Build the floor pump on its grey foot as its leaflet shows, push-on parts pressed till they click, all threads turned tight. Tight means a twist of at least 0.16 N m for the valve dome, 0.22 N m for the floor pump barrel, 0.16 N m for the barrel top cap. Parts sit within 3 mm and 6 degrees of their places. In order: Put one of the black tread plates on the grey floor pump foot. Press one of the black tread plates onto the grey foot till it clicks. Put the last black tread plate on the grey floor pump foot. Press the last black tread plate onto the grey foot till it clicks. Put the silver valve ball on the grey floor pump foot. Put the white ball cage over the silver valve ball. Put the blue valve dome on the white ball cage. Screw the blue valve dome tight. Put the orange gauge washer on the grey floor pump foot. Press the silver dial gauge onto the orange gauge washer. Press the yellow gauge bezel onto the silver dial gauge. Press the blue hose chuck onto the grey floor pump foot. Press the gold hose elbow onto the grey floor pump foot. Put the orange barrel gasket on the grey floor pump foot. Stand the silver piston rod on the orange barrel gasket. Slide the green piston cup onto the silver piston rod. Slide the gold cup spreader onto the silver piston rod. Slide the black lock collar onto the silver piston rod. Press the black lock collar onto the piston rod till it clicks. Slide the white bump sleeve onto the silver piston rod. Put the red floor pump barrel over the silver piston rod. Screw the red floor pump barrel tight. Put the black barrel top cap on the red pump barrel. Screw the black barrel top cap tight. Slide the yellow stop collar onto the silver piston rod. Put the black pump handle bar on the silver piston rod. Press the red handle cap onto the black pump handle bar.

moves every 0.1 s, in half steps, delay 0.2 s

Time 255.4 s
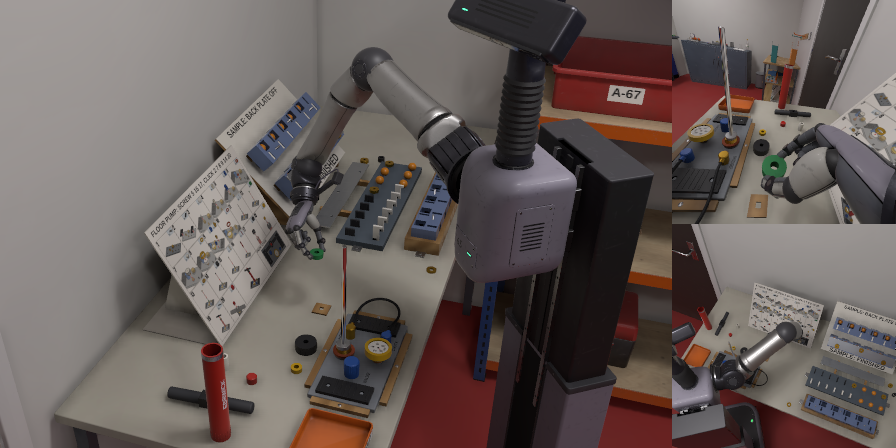C532 R489743612544579457431499427016t513519604i513557605m506538555r492536549e520646636

R522428421498448500500
R522428423498448500500
R522428423500448500500e488446435
R524428421500448498500
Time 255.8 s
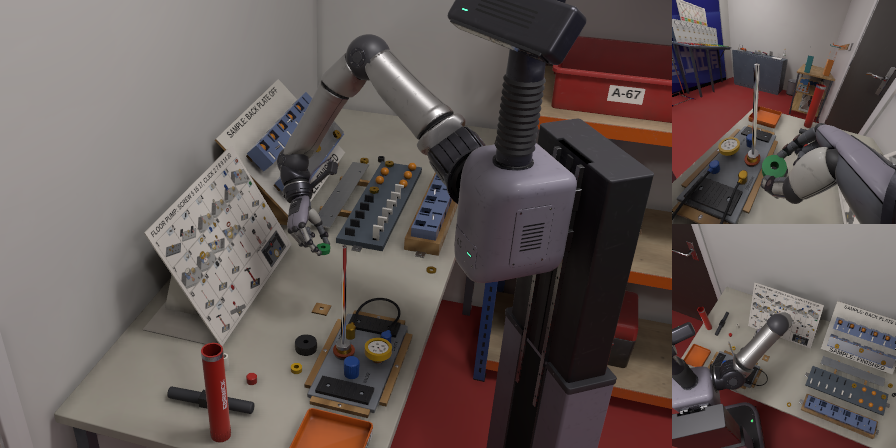C532 R493731599556579473458499409016t513519604i513557605m506537554r492536548e517637628

R524428421500448498500
R524428421500448498500
R524428421498448500500t501506500i500494499
R526428421498448500500t501505500i500495499m500500501r500499501
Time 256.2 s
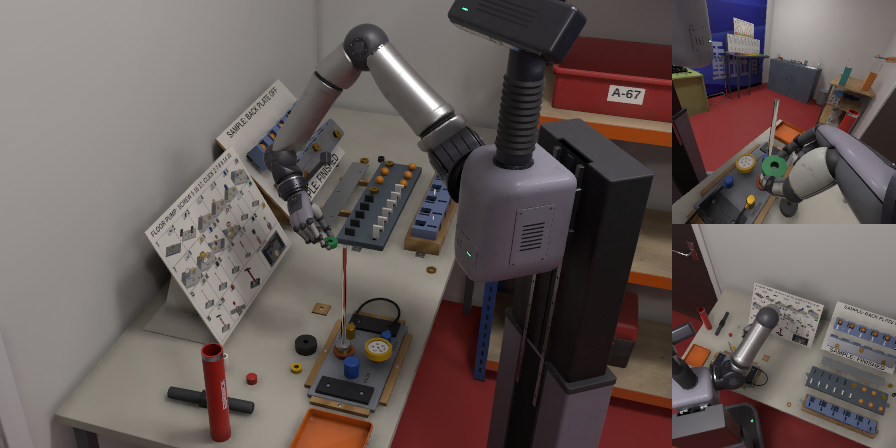C532 R497719587561579490486499401016t513519604i513557605m506537554r492536548e515628618

R526428423498448500500m500500502
R526432427500450500500r500499502
R524444433500454498500
R517474449500466498500
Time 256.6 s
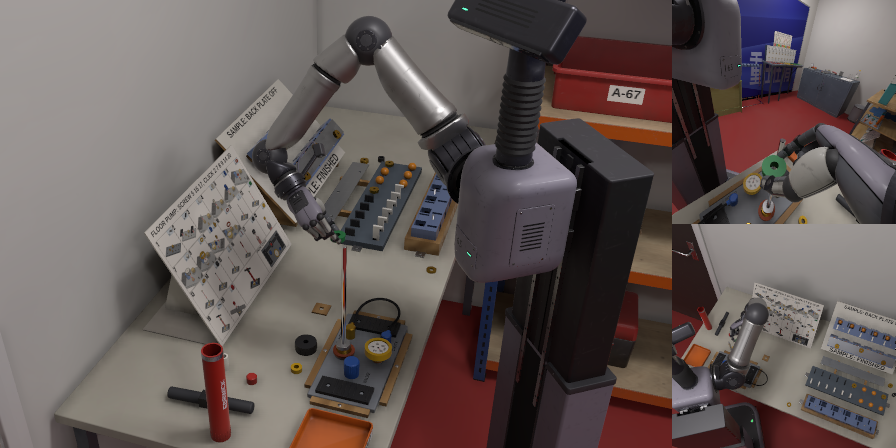C532 R500709577562579506511498401016t513518605i512557605m506537555r492535549e516622608

R512504467
R505518484e485508481
R502516492
hold
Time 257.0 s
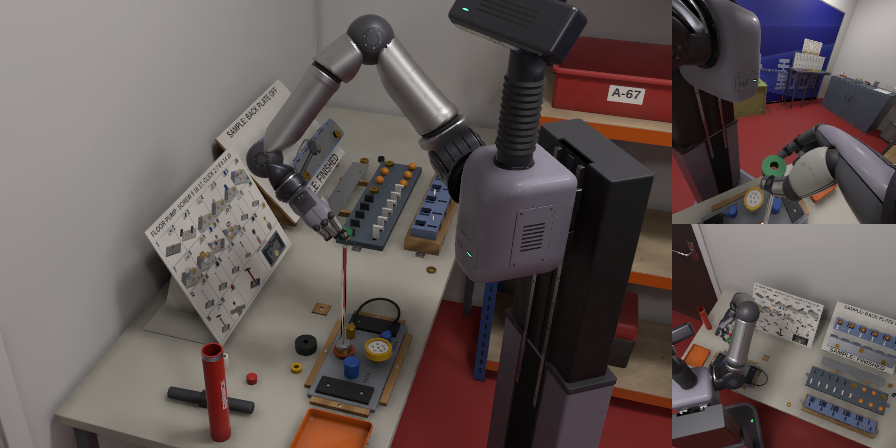C532 R503702567559578520534499406016t513518605i512557605m506537556r492535550e515619601

hold
hold
hold
R500500496
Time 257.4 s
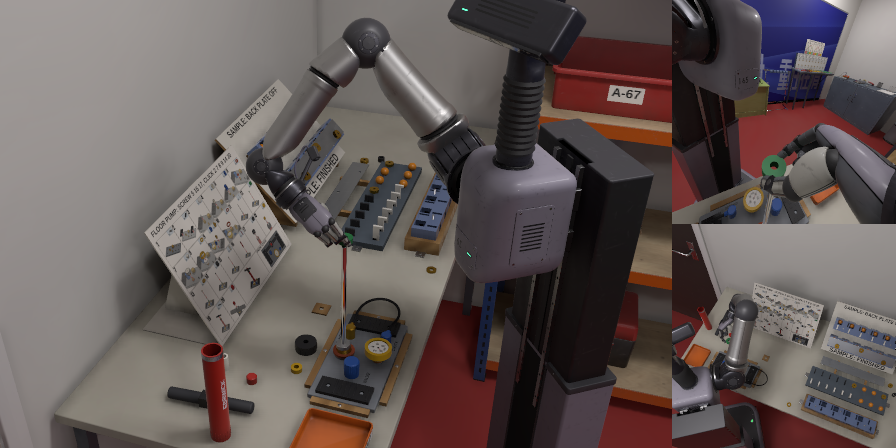C532 R503704566559578521536498407016t513518605i512557605m506537556r492535551e514620599

R498502492
hold
R500504494
R500506496
R502510498
